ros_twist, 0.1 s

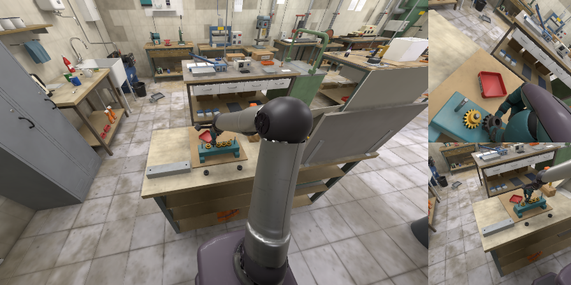R 623 27 142, 0 0 -100, 100 0 0, 6, tips 15 32 124, 16 60 125, 6 44 68, -10 40 61, -21 40 55. Base. Camera 23 138 708, 71 -14 -69, -19 -98 0

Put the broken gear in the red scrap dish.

twist: {linear: {x: 0.091, y: 0.000, z: 0.038}, angular: {x: 0.00, y: 0.00, z: 0.00}}
gripper: {position: 0.000}
thumb: {thumb_x: 0.000, thumb_y: 0.000, thumb_z: 0.000}
index: {index_x: 0.000, index_y: 0.000, index_z: 0.000}
middle: {middle_x: 0.001, middle_y: 0.001, middle_z: -0.017}
ring: {ring_x: 0.001, ring_y: 0.009, ring_z: -0.013}
little: {little_x: 0.001, little_y: 0.001, little_z: -0.013}
cmd_vel: {linear: {x: 0.000, y: 0.000}, angular: {z: 0.00}}
